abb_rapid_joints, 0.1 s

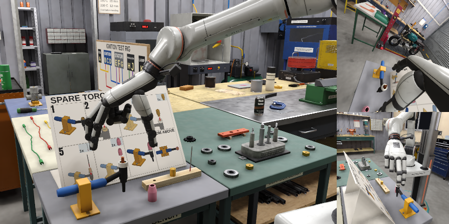R joints -48 11 101 18 44 -59, 406 512 171, 0 2 -100, 22 98 2, 136, tips 21 -12 176, 33 145 178, 9 148 178, -14 57 94, -30 55 85. Torso joints 462. Base. Camera -367 674 459, 91 -34 -25, -35 -94 1
MoveAbsJ [-47.8,10.7,100.6,17.9,44.4,-59.4], vmax, fine, tool0;
g_MoveTo 136.3;
Set_thumb [21.0,-11.6,175.9];
Set_index [33.3,144.9,177.7];
Set_middle [8.9,148.0,177.9];
Set_ring [-14.4,57.3,93.8];
Set_little [-30.1,55.2,84.7];
Set_torso [462.4];
Set_base [0.0,0.0,0.0];

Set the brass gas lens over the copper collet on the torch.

MoveAbsJ [-45.2,8.9,103.0,19.8,45.3,-63.4], vmax, fine, tool0;
g_MoveTo 111.0;
Set_thumb [21.0,3.2,176.4];
Set_index [33.3,131.7,178.2];
Set_middle [8.9,135.6,177.9];
Set_ring [-14.7,57.1,93.9];
Set_little [-29.6,55.2,84.7];
Set_base [0.0,-0.1,0.0];
